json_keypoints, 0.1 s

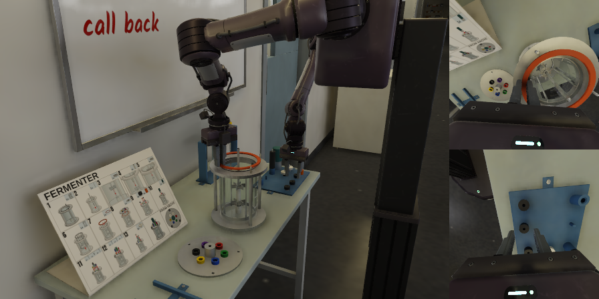R 277 -348 59, 0 0 -100, 100 -7 0, 40. L 435 38 235, 0 -1 -100, -56 -83 0, 10. Base. Camera -51 1050 691, 39 -85 -34, -91 -41 -2
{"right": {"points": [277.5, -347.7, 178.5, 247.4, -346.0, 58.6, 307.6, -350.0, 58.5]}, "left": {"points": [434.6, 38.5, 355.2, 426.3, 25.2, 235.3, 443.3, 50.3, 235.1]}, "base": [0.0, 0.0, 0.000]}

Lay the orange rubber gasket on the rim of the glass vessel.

{"right": {"points": [277.3, -347.7, 178.6, 247.2, -346.0, 58.6, 307.4, -350.0, 58.6]}, "left": {"points": [433.8, 37.6, 352.9, 428.6, 29.0, 232.9, 439.8, 45.5, 232.9]}}
